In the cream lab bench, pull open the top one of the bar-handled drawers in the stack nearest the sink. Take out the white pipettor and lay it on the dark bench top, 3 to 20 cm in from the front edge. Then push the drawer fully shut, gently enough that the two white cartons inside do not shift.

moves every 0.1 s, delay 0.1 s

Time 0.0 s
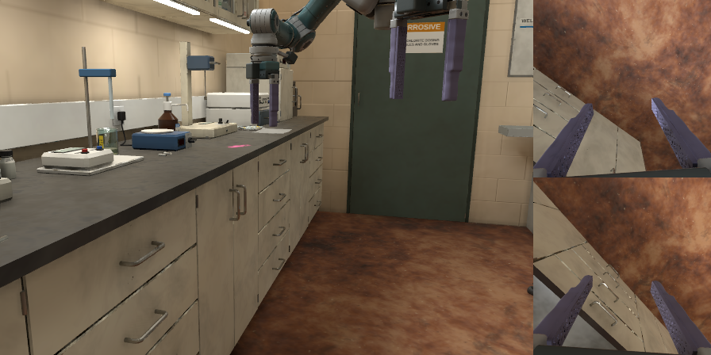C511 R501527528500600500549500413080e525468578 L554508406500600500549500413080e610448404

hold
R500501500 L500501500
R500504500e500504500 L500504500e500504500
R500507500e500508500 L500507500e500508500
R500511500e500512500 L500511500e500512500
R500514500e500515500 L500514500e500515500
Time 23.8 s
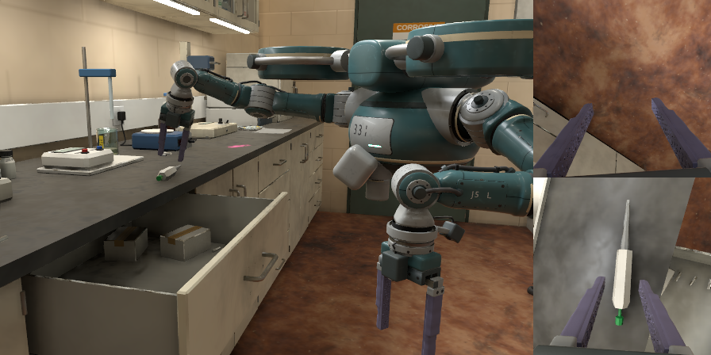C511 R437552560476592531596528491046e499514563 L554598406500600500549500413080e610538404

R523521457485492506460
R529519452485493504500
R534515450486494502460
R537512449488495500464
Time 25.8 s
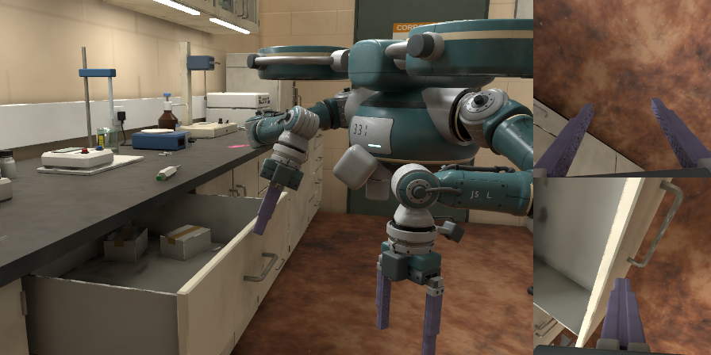C511 R498577469463591483593538500000e501531531 L554598406500600500549500413080e610538404

R481520500502502507500
R473508506499501507500
R463501511496501510500
R449499515494502516500
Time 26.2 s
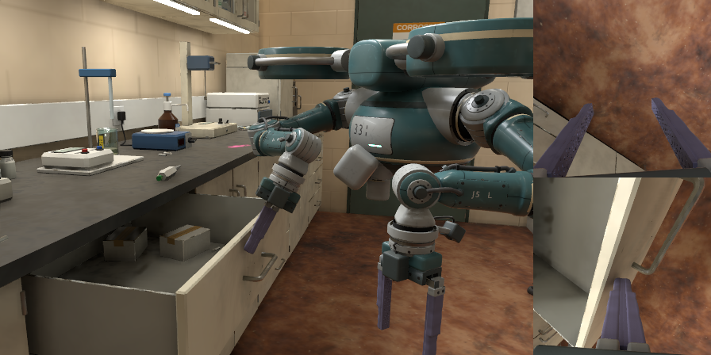C511 R493586467454588486589546499000e503535528 L554598406500600500549500413080e610538404

R438499519494502520500
R437498519494503521500
R439498519494503521500
R439497520494503520500
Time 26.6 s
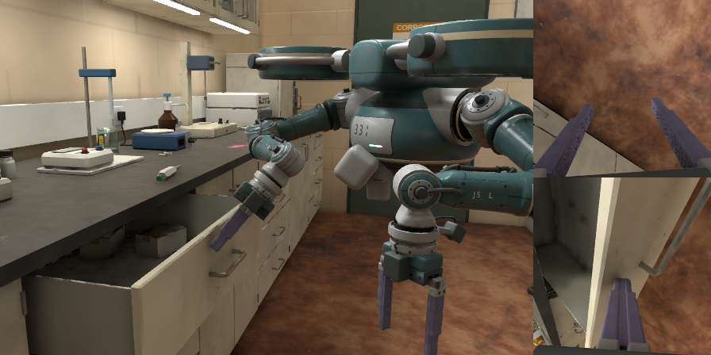C511 R473586473434572479574567492000e501536539 L555598405500600500549500413080e610538404

R438497520494503520500
R438496521494504521500
R439496521494504521500
R440495521494504520500
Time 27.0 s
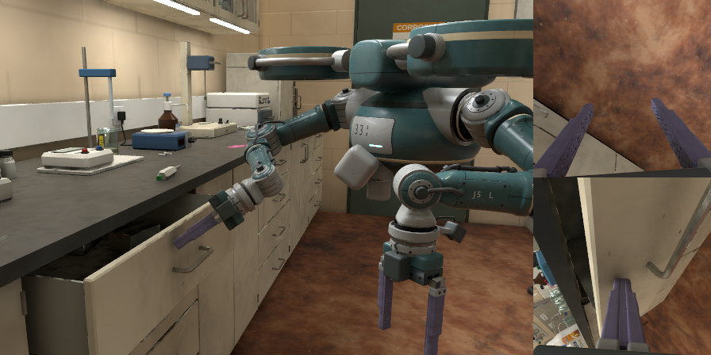C511 R455586478419553474557581485000e501539547 L555598405500600500549500413080e610538404

R441495522495504520500
R443494521495504519500
R450494520495504517500
R458494518496503513500
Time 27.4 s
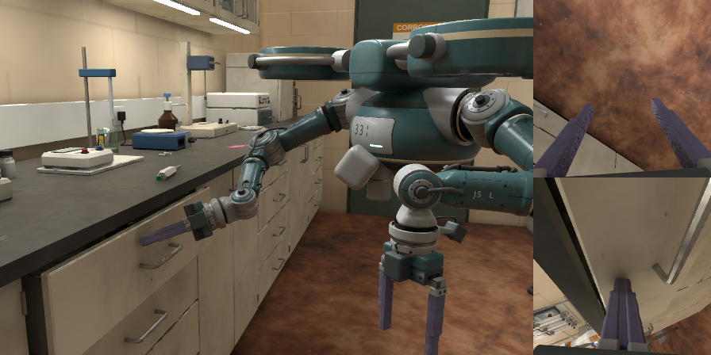C511 R433587484408526472533591476000e503544548 L555598405500600500549500413080e610538404

R469494515498503509500
R478494513
R483494511
R484494511
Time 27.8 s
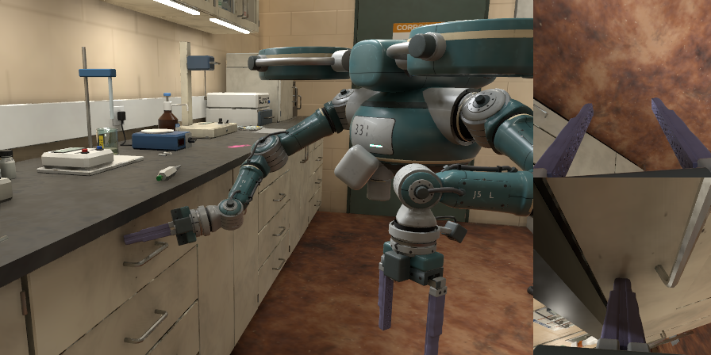C511 R425586486406517471525593473000e505547545 L555598405500600500549500413080e610538404

R484494511
R485494511
R487494510
hold
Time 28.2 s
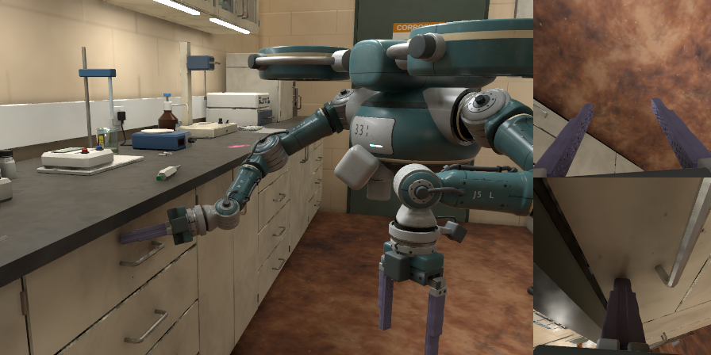C511 R423586486406517471525593473000e505547544 L555598405500600500549500413080e610538404

hold
R502493509500503502540
R516492508500503502540
R533494504500502501540e499499517
R545498499500501500540e500500514
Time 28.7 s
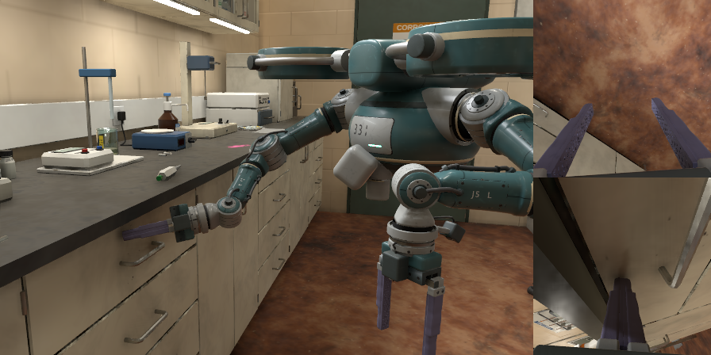C511 R424585488405515473523594473000e504547547 L554598405500600500549500413080e610538404

R547497498500501500540
R543497499500501500540
R536497499500500501540
R527498500500500501540
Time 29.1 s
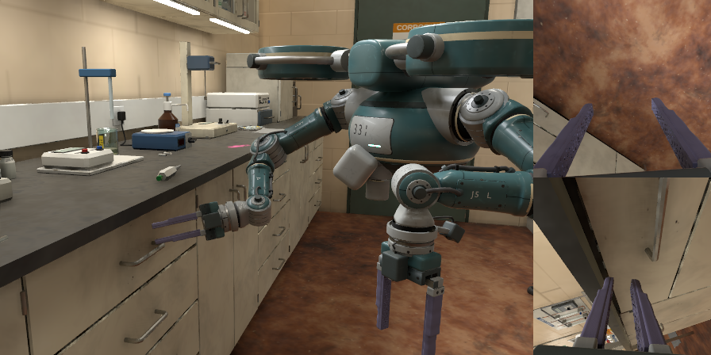C511 R443583488405516474523594473027e505547552 L554598406500600500549500413080e610538404

R515499500500500500540
R506499500500501500535
hold
hold
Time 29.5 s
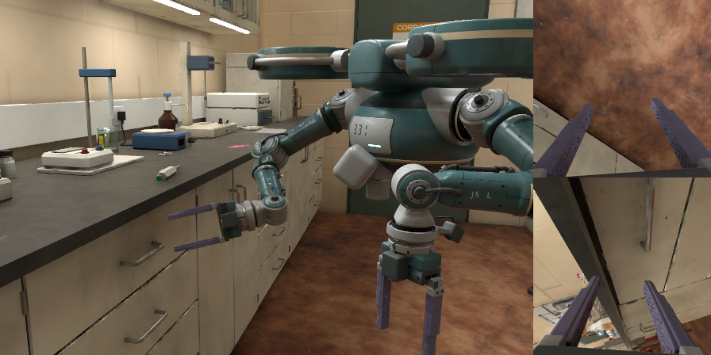C511 R451583488405515474523594473058e506549553 L554598406500600500549500413080e610538404

hold
hold
hold
hold
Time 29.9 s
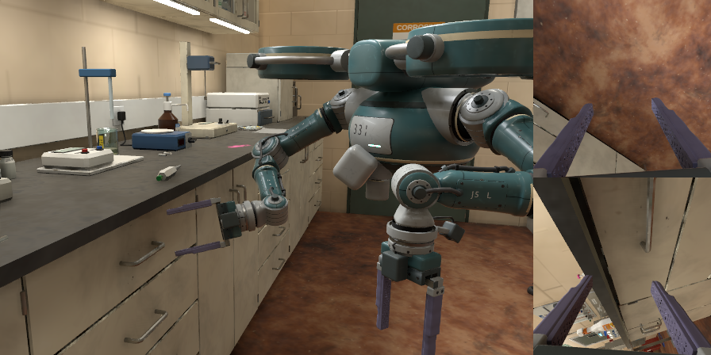C511 R451583488405515474522594473080e506549552 L554598406500600500549500413080e610538404

hold
hold
hold
hold
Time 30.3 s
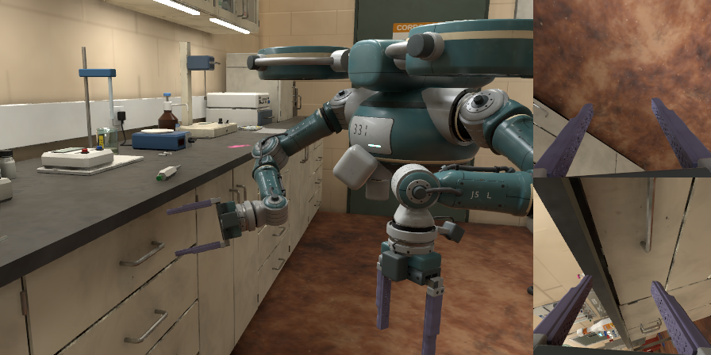C511 R451583487405515474522594473080e506549552 L554598406500600500549500413080e610538404

hold
hold
hold
hold
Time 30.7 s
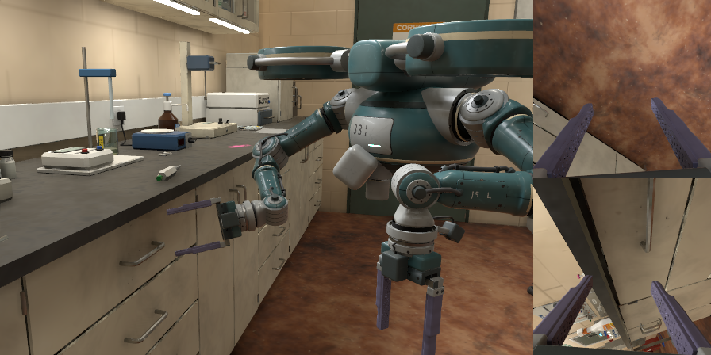C511 R451583487405515474522594473080e506549552 L554598406500600500549500413080e610538404

done
